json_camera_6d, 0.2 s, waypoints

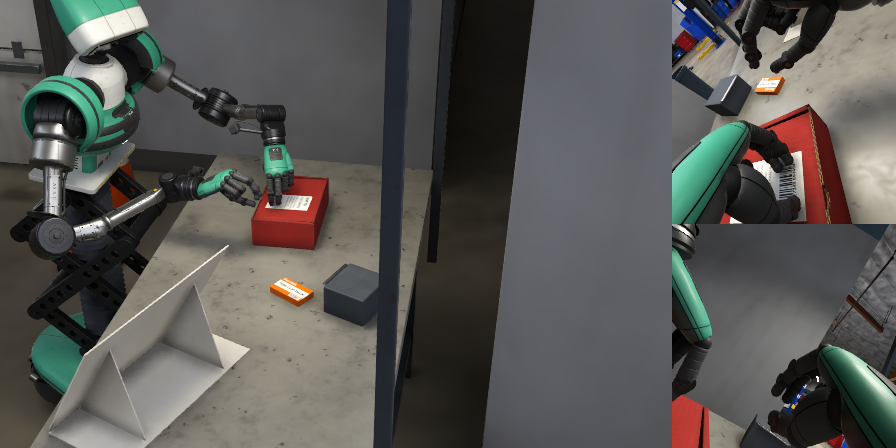R -208 -64 2279, 83 55 4, 47 -68 -57, 14, tips 15 32 124, 24 61 125, 7 61 125, -10 40 66, -22 39 59. L -168 -74 2429, 1 86 51, -18 -50 85, 33, tips 12 -24 124, 24 -71 125, 6 -71 125, -10 -41 65, -21 -39 59. Base. Camera 2071, 0 -85 -52
{"right": {"position": [-0.208, -0.064, 2.279], "rotation": [0.285, -0.489, 0.824, 0.473, -0.676, -0.565], "gripper": 0.014, "thumb": [0.015, 0.032, 0.124], "index": [0.024, 0.061, 0.125], "middle": [0.007, 0.061, 0.125], "ring": [-0.010, 0.040, 0.066], "little": [-0.022, 0.039, 0.059]}, "left": {"position": [-0.168, -0.074, 2.429], "rotation": [-0.984, 0.100, -0.149, -0.179, -0.496, 0.850], "gripper": 0.033, "thumb": [0.012, -0.024, 0.124], "index": [0.024, -0.071, 0.125], "middle": [0.006, -0.071, 0.125], "ring": [-0.010, -0.041, 0.065], "little": [-0.021, -0.039, 0.059]}, "base": [0.000, 0.000, 0.000]}

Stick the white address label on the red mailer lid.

{"right": {"position": [-0.208, -0.063, 2.280], "rotation": [0.286, -0.489, 0.824, 0.474, -0.676, -0.565], "gripper": 0.014, "thumb": [0.015, 0.032, 0.125], "index": [0.024, 0.061, 0.125], "middle": [0.007, 0.061, 0.125], "ring": [-0.010, 0.041, 0.065], "little": [-0.021, 0.040, 0.058]}, "left": {"position": [-0.170, -0.072, 2.432], "rotation": [-0.984, 0.093, -0.154, -0.180, -0.500, 0.847], "gripper": 0.035, "thumb": [0.015, -0.023, 0.125], "index": [0.023, -0.072, 0.126], "middle": [0.006, -0.071, 0.125], "ring": [-0.010, -0.041, 0.064], "little": [-0.021, -0.039, 0.059]}, "base": [0.000, 0.000, 0.000]}
